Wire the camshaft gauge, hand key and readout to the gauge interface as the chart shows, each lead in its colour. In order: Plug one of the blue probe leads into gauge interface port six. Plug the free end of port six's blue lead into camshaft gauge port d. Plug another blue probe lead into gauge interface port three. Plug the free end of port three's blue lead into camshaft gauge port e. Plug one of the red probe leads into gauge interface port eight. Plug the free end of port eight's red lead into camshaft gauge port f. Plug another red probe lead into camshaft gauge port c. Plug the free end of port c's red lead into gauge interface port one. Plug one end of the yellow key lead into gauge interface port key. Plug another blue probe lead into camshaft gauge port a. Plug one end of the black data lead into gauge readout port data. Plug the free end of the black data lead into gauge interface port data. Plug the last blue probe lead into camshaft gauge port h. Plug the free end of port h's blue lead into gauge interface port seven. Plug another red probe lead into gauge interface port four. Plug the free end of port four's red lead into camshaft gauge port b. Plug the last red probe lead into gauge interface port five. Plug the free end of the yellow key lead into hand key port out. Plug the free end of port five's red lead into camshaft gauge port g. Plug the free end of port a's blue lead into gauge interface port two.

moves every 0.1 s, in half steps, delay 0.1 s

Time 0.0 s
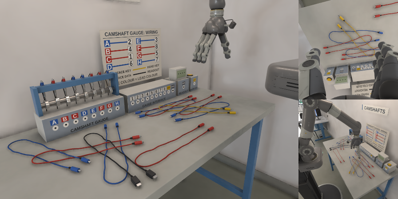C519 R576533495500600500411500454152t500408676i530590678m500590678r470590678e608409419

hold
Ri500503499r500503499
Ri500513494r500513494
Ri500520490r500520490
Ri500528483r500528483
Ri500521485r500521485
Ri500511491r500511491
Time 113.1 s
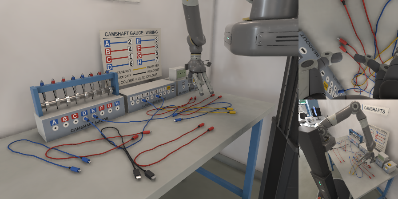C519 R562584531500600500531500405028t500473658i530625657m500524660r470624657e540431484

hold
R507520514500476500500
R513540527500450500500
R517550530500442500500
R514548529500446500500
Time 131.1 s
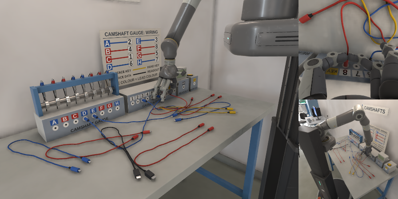C519 R524589526497600503432500427000t500486659i530595676m500507660r470594676e571436497

hold
hold
R503498497t500508495
R501498497t500504496i500508496m500494495r500508496
Rt500496499i500517491m500505499r500517491
R503496497t500491501i500521487m500513500r500523487
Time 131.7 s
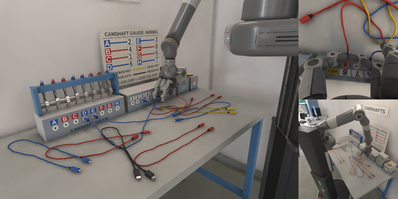C519 R524589526497600503432500427000t500486659i530596676m500507660r470596675e571436497

R503492497t500490501i500524483m500515501r500517489
R503486497t500493500i500515488m500510501r500514489
R509476490t500497499i500509493r500505496e517480494
R520468478r500509492
R537466460r500505496
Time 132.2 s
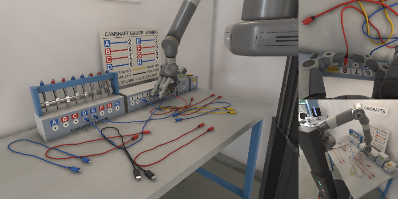C519 R525586525497600503431500427021t500476658i530623658m500521660r470620661e572432496

R553470444500504500500
R566478452497520499500
R574484470497538497500r500501499
R573492503497554497500
R565500529495566498500
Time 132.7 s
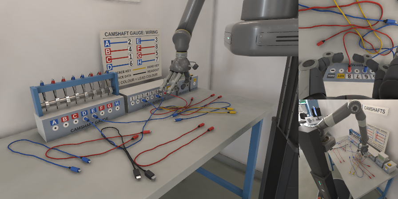C519 R540578514498600503421501438022t500476658i530625657m500521660r470623659e577419490

R560506547496568499500
R559510554496560499500
R553516556497538499500
R544522555
R533522546
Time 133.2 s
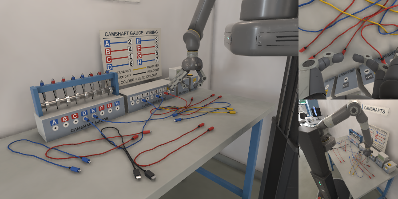C519 R556580524500600500401500486022t500476658i530625657m500521660r470623658e587423492

R522516533500500500500
R510508518
R502502506
hold
hold
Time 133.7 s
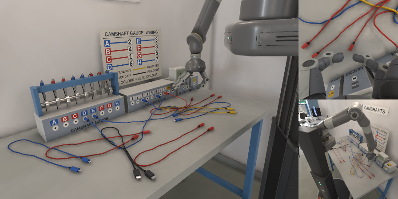C519 R562584533500600500401500489022t500476658i530625657m500521660r470623658e592429495

R490524489t500501500m500499500r500501499
R478546478500502500500r500502498e474530515
R475554477
R483548482502502499500
R492538488
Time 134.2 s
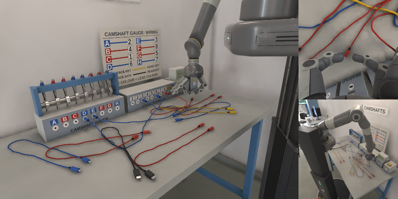C519 R559592530500600500401500490020t500477658i530625657m500521660r470623659e587434498

R496528493
R497520499
R500516500
hold
hold
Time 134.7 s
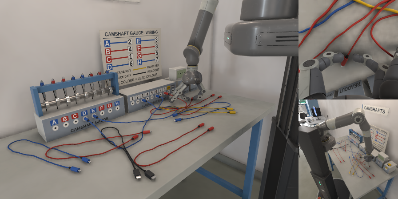C519 R557600528501600500400501491020t500477658i530625657m500520660r470623659e583439500

hold
hold
R500502500t500505500m500495500r500502498
hold
Rm500495500
R498500501t500504500m500495500
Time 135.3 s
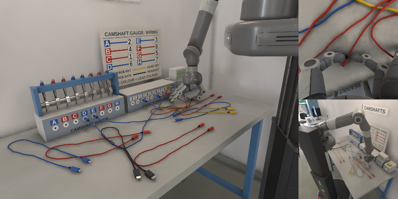C519 R557600528500600501400501490014t500480658i530625657m500517660r470622659e582440500

Rm500495500
R499500498t500503500m500495500
Rt500504500m500495500
R501500502t500504500m500495500
R501498502t500505500m500495500
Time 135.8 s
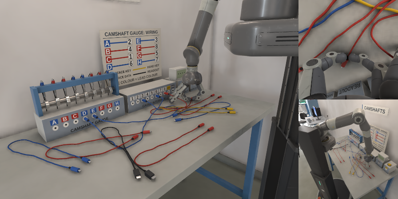C519 R557600528500600501400501490003t500484658i530625657m500510660r470622659e582440500

R499496498t500505500m500498500
R499492498t500502498i500499501m500496498r500502498
R501486497t500504497i500496504m500492496r500499501
R509478490t500505496i500492507m500489494r500494505
R518470479i500492507r500492506
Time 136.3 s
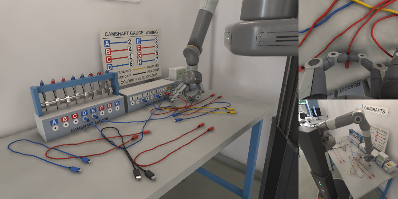C519 R557599528500600501400501490000t500487659i530625657m500508661r470622660e583438499

R523470473i500492507r500491507
R521474476i500491507r500492506
R514484485r500492505
Ri500494504r500496502
hold
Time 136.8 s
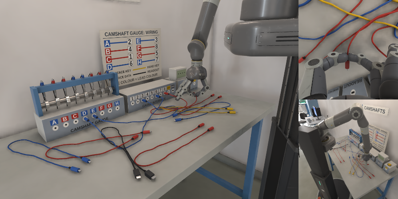C519 R562592522500600501400500490000t500487658i530611668m500507661r470609669e585430496

Rr500495503
R499502503i500497502r500492504
R494510508
R487520513
R484524516i500499500r500495502
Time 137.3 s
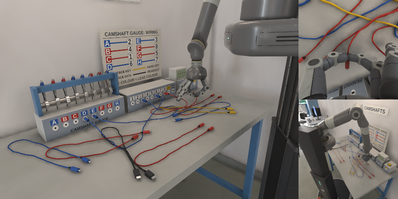C519 R562593523500600501400501491000t500487658i530606672m500507661r470600674e585431496

R484524516
R484522516
R486522515i500496502r500498501
R491514511
Rt500507496i500495503m500489493
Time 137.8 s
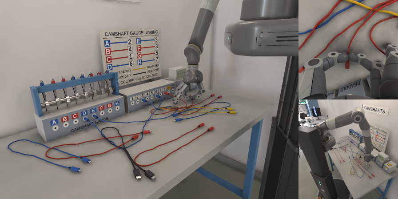C519 R558598527500600501400500490000t500487658i530604672m500507661r470597675e583438499

R500510500i500495502m500488492
R500508500498502494500t500508495i500496502m500487492
Ri500496502
Ri500495503
Ri500496502m500488492
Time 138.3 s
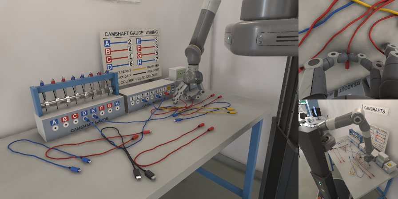C519 R557599528497600500400497490000t500487658i530602673m500507661r470598675e586439499

Rt500503497i500502499m500494495r500504498
R500506500t500495499i500506497m500505498r500510495
R500504500t500490500i500515490m500513499r500517490
R498500501t500489500i500515489m500514500r500514491
R498492501t500493500i500516487m500510501r500518487
R502482499t500497500i500512490m500504501
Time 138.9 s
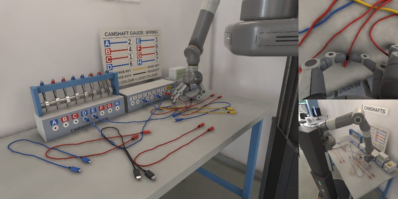C519 R557599528499600500400499491014t500480658i530614666m500517659r470612666e584439500

R502472499i500507495
R502462499
R504446494
R510436492
R520448504r500501499
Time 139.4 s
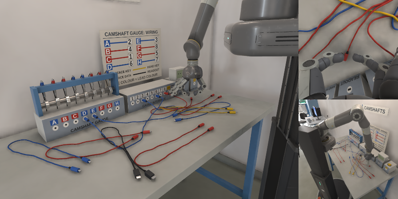C519 R558590528500600500400500491021t500477658i530625657m500521660r470624658e585431496

R529472517
R523496524
R513510525
R503510516
Rr500502498
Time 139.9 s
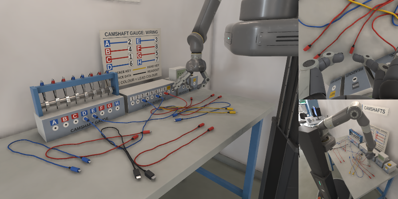C519 R563584532500600500400500491021t500477658i530625657m500521660r470623658e592428494

hold
hold
R487524492500490500500
R476548485500478500500e481536517
R475554483500476500500e479538518
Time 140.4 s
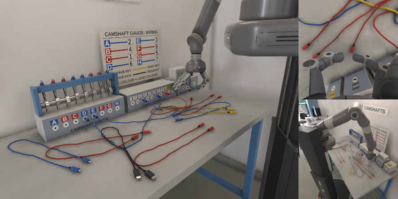C519 R563584533500600500401500490021t500477658i530625657m500521660r470623659e591430495

R481546487500480500500e478534516
R490538491502488499500e483528512
R494530496502494499500e488522508
R497520499e491516505
R498514501e495510504
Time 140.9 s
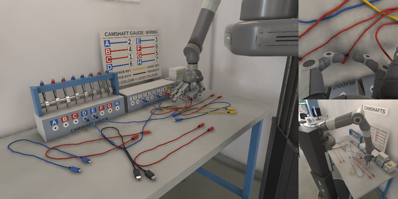C519 R558598529501600500404501473021t500477658i530625657m500521660r470623659e586439500

Re497508503
R500502500
hold
hold
Rt500505500m500495500r500502498
R500502500
